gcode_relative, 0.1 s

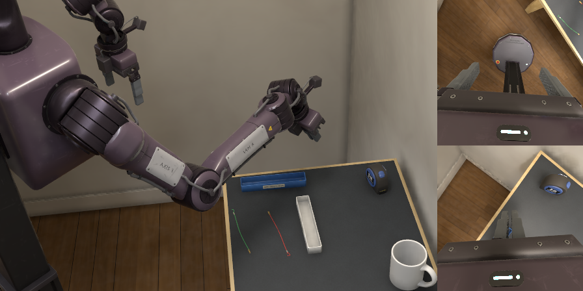R 672 -233 950, 44 -8 -90, 1 -100 9, 6. L 307 61 1172, 0 0 -100, 0 -100 0, 110. Camera -349 -1135 2134, 46 59 -66, 73 -67 -10

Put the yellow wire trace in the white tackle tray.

T1 G91 G1 X-5.2 Y0.6 Z-7.8 A1.9 B3.2 C-6.9 S7.8
